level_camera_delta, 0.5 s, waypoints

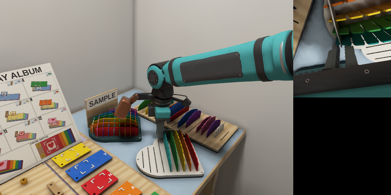R 61 458 654, 0 100 0, 7 0 -100, 12. Base. Camera 482, 1 44 90, 100 -3 0

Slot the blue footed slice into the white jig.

R499485500 B500500500
